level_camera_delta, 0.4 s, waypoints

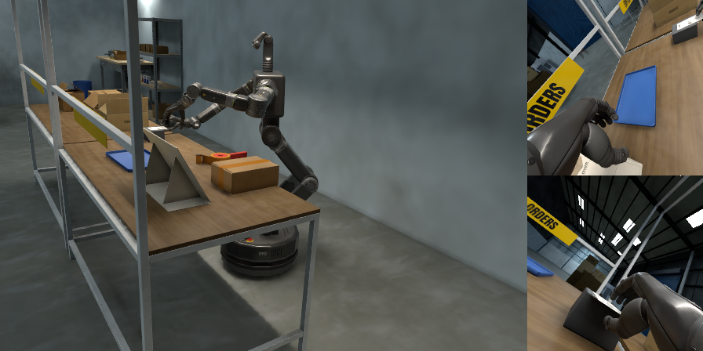R -622 633 2742, -71 50 -49, -42 -86 -28, 30, tips 15 25 124, 21 69 125, 4 70 125, -12 70 122, -28 72 109. L -424 470 2081, -8 100 1, 96 8 -27, 52, tips 15 -13 125, 21 -80 125, 4 -81 125, -13 -81 122, -27 -83 110. Base. Camera 1491, 2 32 95, 100 -5 0

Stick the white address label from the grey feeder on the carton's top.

R500499501500500500494t500504500i500497500m500496500r500496500l500496500 L500500500500500500501t500500500i500500500m500500500r500500500l500500500 B500500500
